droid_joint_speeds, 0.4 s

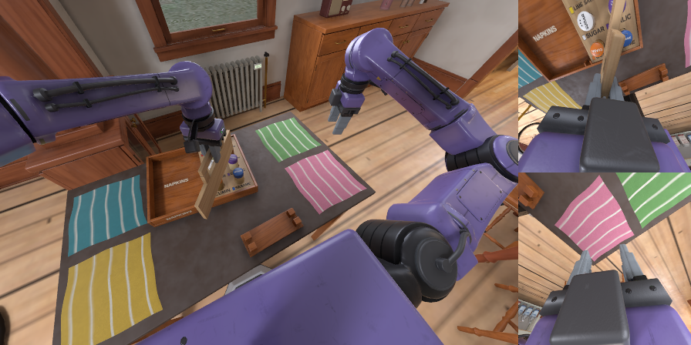R joints 115 86 84 105 -32 -138 7, 425 -455 263, 0 -1 -100, 91 -42 0, 54. L joints 134 0 56 82 -14 -86 49, 473 -47 250, 0 0 -100, -58 -81 0, 16. Torso joints 735. Base. Head -25 55. Camera 116 -31 640, 52 -24 -82, -42 -91 0

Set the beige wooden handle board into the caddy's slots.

[0.00, 0.00, 0.00, 0.00, 0.00, 0.00, 0.00, 0.42, -0.19, -0.09, -0.27, -0.59, 0.22, -0.20, 0.25, 1.00, 0.000, 0.000, 0.000, 0.000, 0.00, 0.00]
